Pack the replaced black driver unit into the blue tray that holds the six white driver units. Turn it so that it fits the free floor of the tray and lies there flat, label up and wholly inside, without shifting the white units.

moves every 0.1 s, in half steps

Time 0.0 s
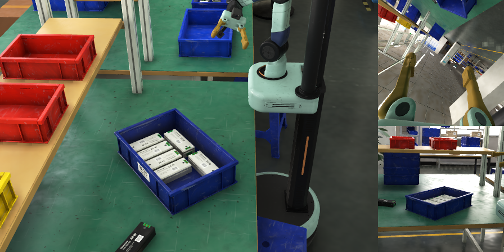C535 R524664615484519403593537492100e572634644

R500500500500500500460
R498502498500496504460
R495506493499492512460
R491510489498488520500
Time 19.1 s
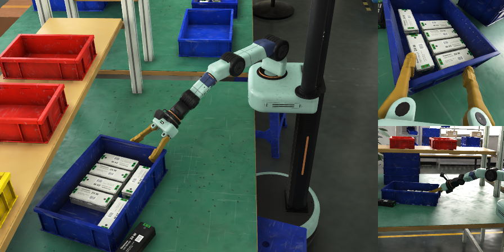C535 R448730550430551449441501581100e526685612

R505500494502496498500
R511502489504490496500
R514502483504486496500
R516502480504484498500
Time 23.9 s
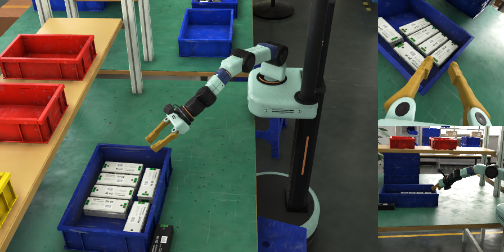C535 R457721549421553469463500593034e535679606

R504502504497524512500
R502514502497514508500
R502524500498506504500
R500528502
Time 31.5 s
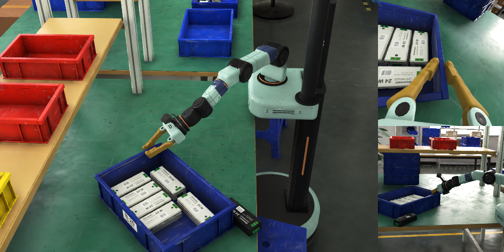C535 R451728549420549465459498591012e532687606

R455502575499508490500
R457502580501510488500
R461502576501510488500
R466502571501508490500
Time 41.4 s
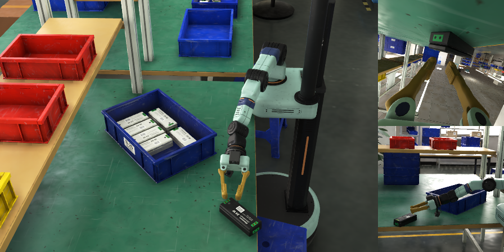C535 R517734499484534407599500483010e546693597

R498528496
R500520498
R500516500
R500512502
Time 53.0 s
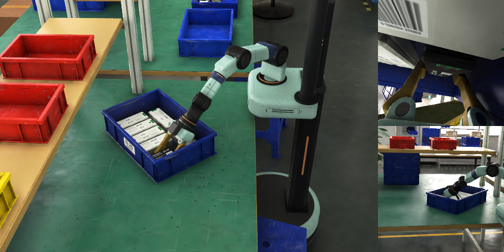C535 R464743556441571462554499416049e531677610

hold
hold
hold
hold
R505498507502502500500
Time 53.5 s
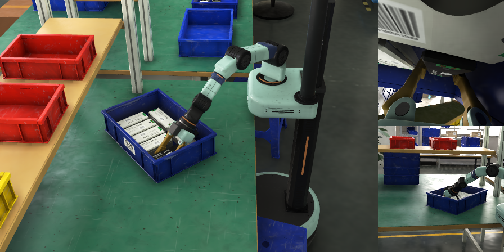C535 R464743556441571462554499416049e531678610

R513498512
R517498512500500500500
R515498510
R511500507
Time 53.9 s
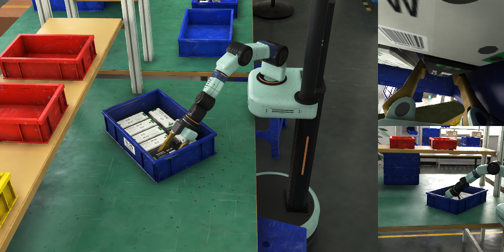C535 R467743558441571462553499415049e532674611

R507500507
R506500505
hold
R498498500
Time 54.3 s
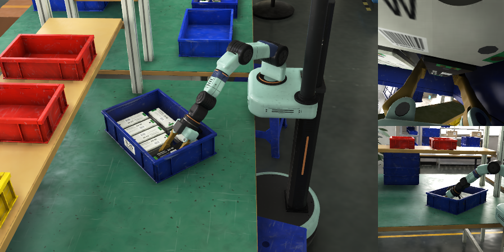C535 R468743558441571462553499415049e533673611

R493500495
R489500493
R487500492
R491502493
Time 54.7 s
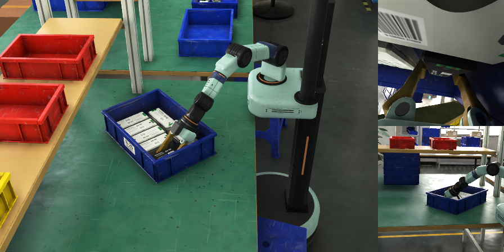C535 R465744557441571462553499415049e532676610

R494504495
hold
hold
hold
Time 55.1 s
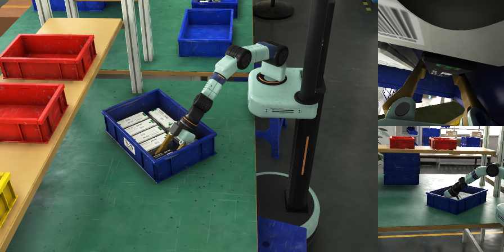C535 R465744556441571462553499415049e531677610

R502502502500500500513
hold
hold
hold
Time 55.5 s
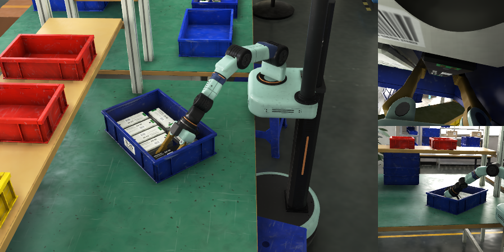C535 R465744556441571462553499415050e531677610

hold
hold
hold
hold
R500478502
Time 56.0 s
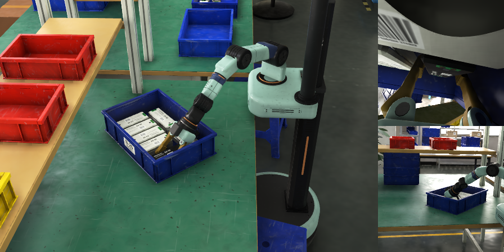C535 R465744556441571462553499415062e531677610

R500454504
R501432510498502504500
R502420516497502508500
R497418530493502509500
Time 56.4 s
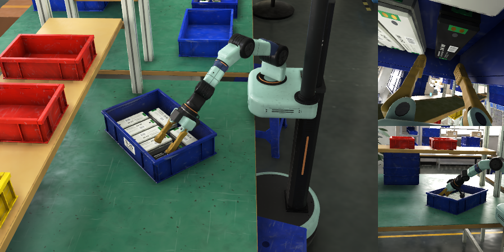C535 R465729559438568461553500415062e534668613

R487428543489504509500
R471452563481512504500
R455474577476518495500
R450488583473520491500
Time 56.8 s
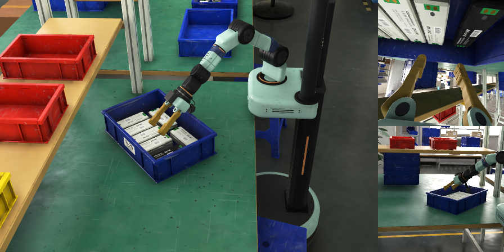C535 R458720572434562458545487412062e534659622

R450490583473522491500
R454490587473522491500
R455488592475518493500
R459488596482510498500
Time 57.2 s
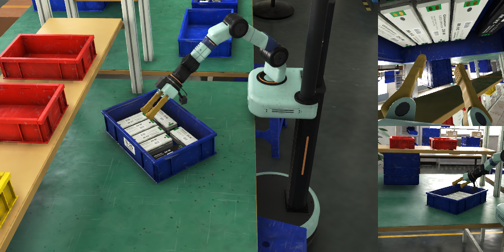C535 R449718591432558455532468411062e530658631

R461488596494502501500
R468490589507490507500
R475492580517482510500
R482494566523478511500
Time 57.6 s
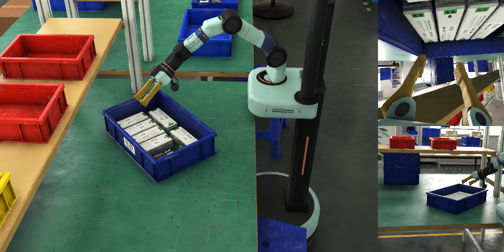C535 R443717609433557452541475412062e527658641

R487496557527478509500
R492498551527480509500
R493502547525484507500
R489508545522486504500
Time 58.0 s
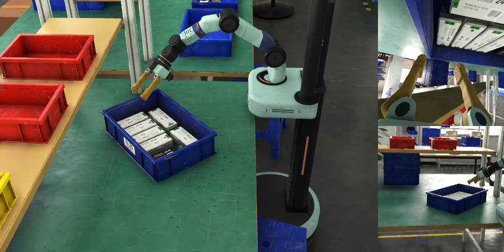C535 R441716619437562454554493416062e526660646

R485514545518490504500
R484522538512494503500
R485524528
R490516517502500500500
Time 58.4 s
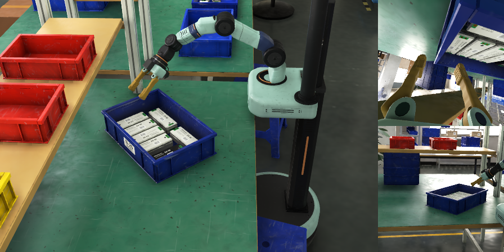C535 R438721626437564455558500418062e523664650

hold
hold
R502498500500500500500
hold
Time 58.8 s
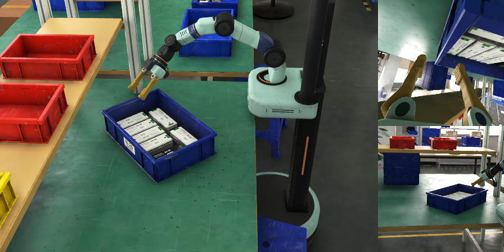C535 R438721627438564456558500418062e522665650

R500500500
R498508500500500500474
R498524502
R498534504
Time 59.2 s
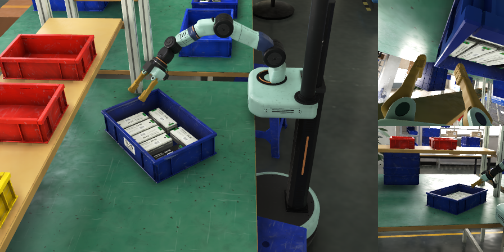C535 R438724627438564456558500419062e521666650

R498538504
R500534502
R502528500
R502518500
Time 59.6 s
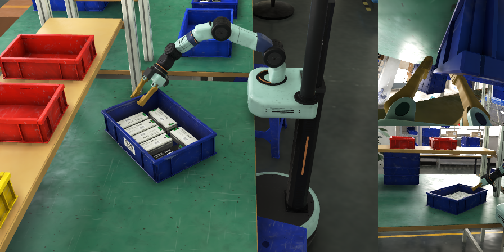C535 R437731627438564456558500418036e520669650

hold
R500502500
hold
hold
R500500500500500500464
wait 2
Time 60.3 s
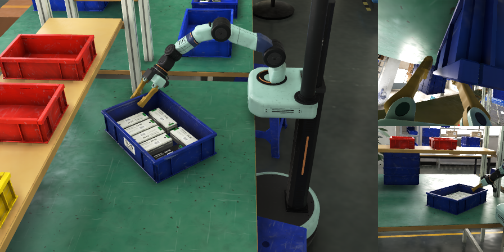C535 R437731627438564456558500418036e519670650

hold
hold
hold
R502500498
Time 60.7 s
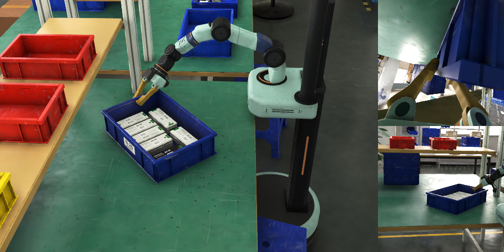C535 R437731627438564456558500418010e519670650

R503500494
R508500487
R513500477
R518498464
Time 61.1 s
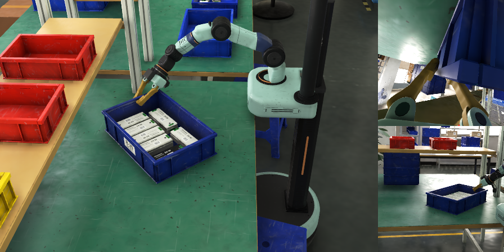C535 R438731626437564456557500418010e520668649

R524498452500500500500
R524498446
R526498447
R528500449
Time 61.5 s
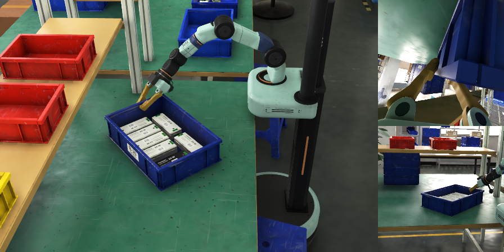C535 R442731617436564457556501417010e522665645

R528500453500500498500
R523500458
R518500462
R516500470
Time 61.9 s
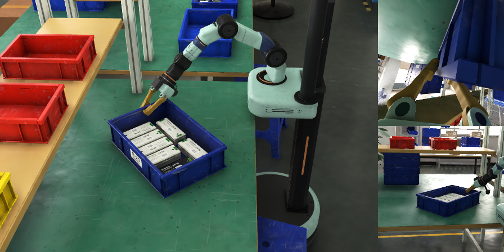C535 R446731610436564458556500417010e524663640

R515500478
R512500485
hold
hold
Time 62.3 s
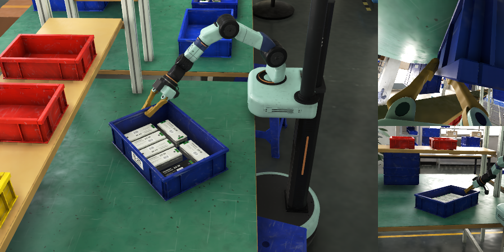C535 R447731607436565458556500417010e524662639

R508500487
R510500483
R513500475
R516500470500500500500
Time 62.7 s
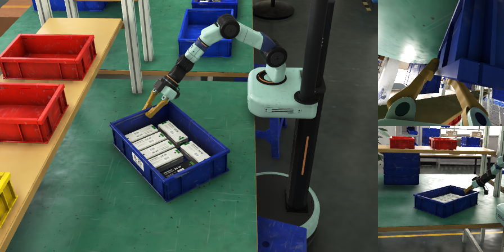C535 R448731606437565458556500417010e525662638

R520500462
R523500456
R523500454
R521500456
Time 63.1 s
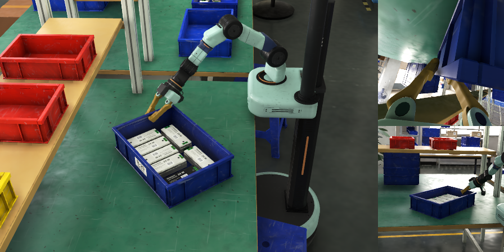C535 R451731599436565458555500416010e527661634

R518500464
R518500470
R515500476
R510500481
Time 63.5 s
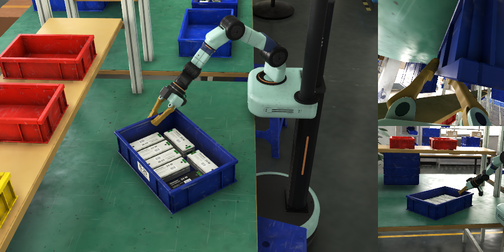C535 R454731593436565458555500416010e528660632

R508500487
hold
R505500493498500500500
hold
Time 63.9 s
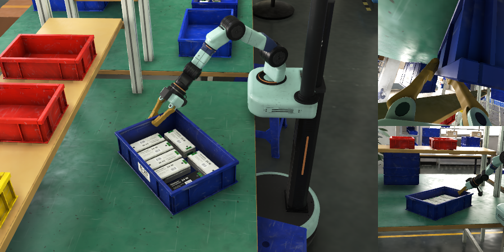C535 R454731593436565458555500416010e528660631

hold
hold
R505500494500498500514
hold
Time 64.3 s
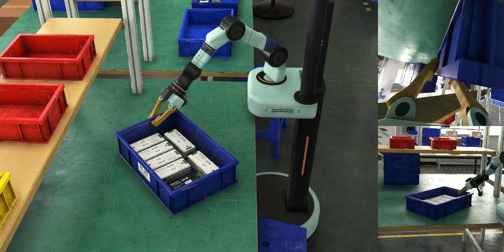C535 R454731593436565458555500416010e528660631

hold
hold
hold
hold
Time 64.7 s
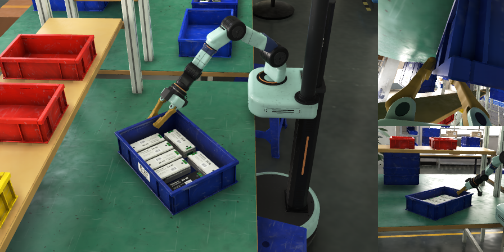C535 R455731592436565458556500417024e528660631

R500490502
R497474506
R495464506
R498460504
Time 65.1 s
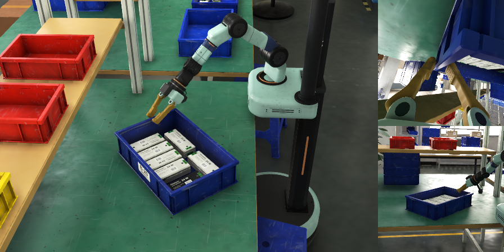C535 R454726592436565458555500417024e530658632

R500460498
R503464490498496500500
R510472465498488500500
R522484434500480500500
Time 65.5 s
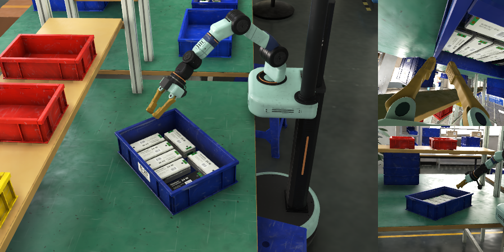C535 R456719588439564454560500420024e532655632

R529498409500474502500
R528512397498474502500
R526518392498476502500
R524520392498476502500
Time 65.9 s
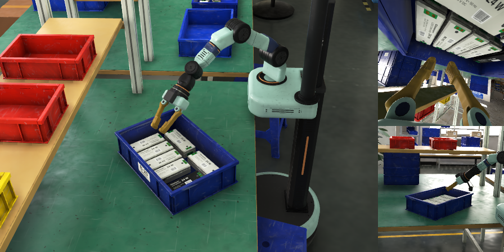C535 R461721570446564445571500430024e532660625

R524520394496476502500
R524520398496476502500
R523520408498478502500
R523522420498480500500
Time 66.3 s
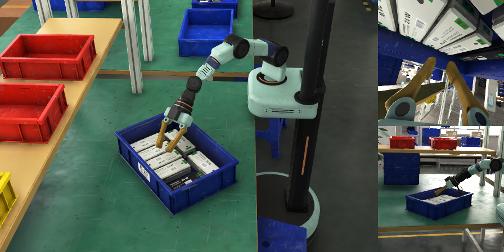C535 R467726547456562436583501444024e530670616

R521528436498486500500
R519534454498490500500
R516534470498492500500
R510532485
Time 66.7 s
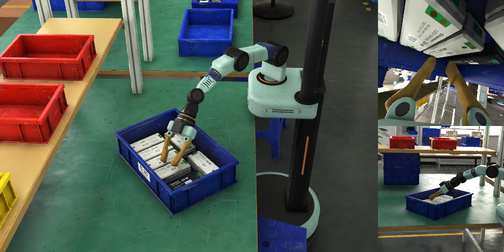C535 R470733538461562432586500450024e529679611

R503522494
R500510498
hold
hold
hold
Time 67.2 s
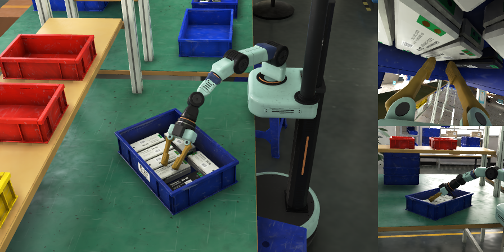C535 R471735538461562432586500450024e529682611

R500506502
R500512504
R498514502
R500510502
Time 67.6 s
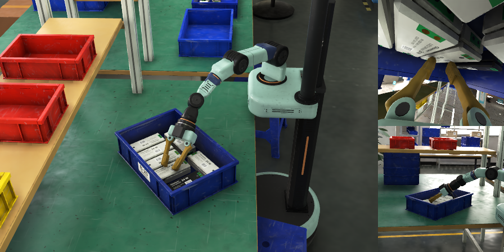C535 R471737538461562432586500450024e529683611

R502510502500500500500
R506510503
R508510503
R510510503
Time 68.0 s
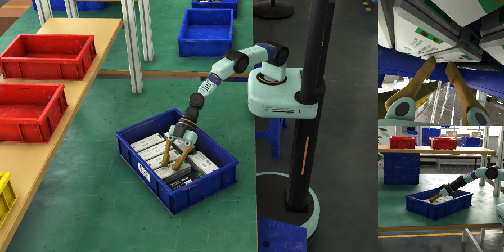C535 R471737538460561431586500450024e529681611

hold
hold
hold
R502496500
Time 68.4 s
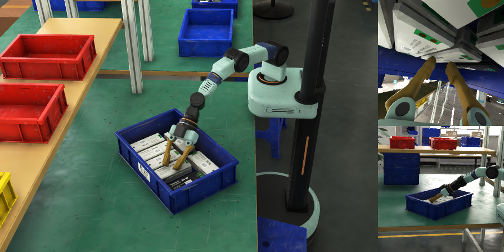C535 R472737539460561432586500450024e529681611

R504478500
R505454507500498500500
R510436515498498502500
R515422526496496502500
